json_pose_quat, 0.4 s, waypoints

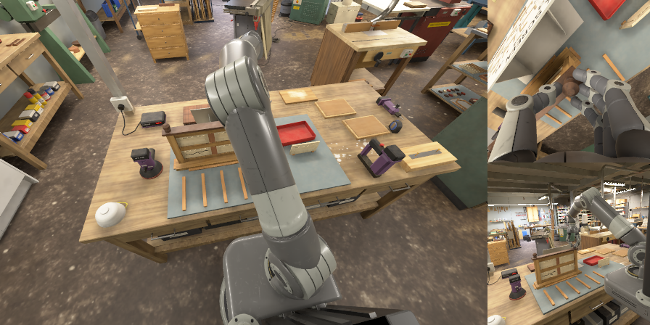R 689 -6 298, -1 0 -100, -73 -68 1, 27, tips 0 -23 175, 30 16 177, 0 27 179, -30 15 177. Base. Head -11 53. Camera 12 143 846, 59 -11 -80, -19 -98 0
{"arm": {"position": [0.689, -0.006, 0.298], "rotation": [0.002, 0.916, -0.401, -0.003], "gripper": 0.027, "thumb": [0.000, -0.023, 0.175], "index": [0.030, 0.016, 0.177], "middle": [0.000, 0.027, 0.179], "ring": [-0.030, 0.015, 0.177]}, "base": [0.000, 0.000, 0.000], "head": [-0.190, 0.930]}

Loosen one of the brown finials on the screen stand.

{"arm": {"position": [0.688, -0.006, 0.297], "rotation": [0.002, 0.999, 0.038, 0.000], "gripper": 0.012, "thumb": [0.000, -0.018, 0.173], "middle": [0.000, 0.019, 0.177], "ring": [-0.030, 0.016, 0.177]}, "base": [0.000, 0.000, -0.001]}
